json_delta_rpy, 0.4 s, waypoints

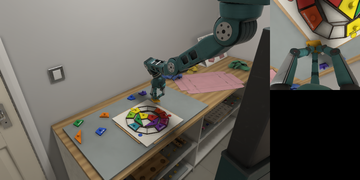R 554 2 88, 7 8 -99, 76 65 11, 7, tips 0 -11 152, 11 6 152, -10 6 152. Base. Camera -357 595 785, 78 -37 -51, -45 -89 -4

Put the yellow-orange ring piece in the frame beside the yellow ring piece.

{"arm": {"position": {"x": -0.2, "y": 60.3, "z": 1.8}, "rotation": {"roll": -2.7, "pitch": 2.0, "yaw": 42.9}, "grip": 0.00, "thumb": {"thumb_x": 0.0, "thumb_y": 11.7, "thumb_z": -6.0}, "index": {"index_x": -14.8, "index_y": -8.9, "index_z": -9.8}, "middle": {"middle_x": 15.8, "middle_y": -8.9, "middle_z": -9.8}}}
